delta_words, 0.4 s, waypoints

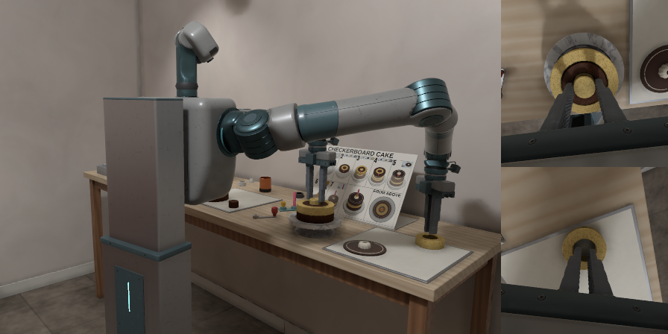R 585 416 1290, -1 100 0, 26 0 -97, 12. L 233 347 1432, 0 100 0, 70 0 -72, 40. Base. Camera 475, 0 17 99, 100 -1 0

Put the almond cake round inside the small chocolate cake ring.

R right 0 L down 9 close 1
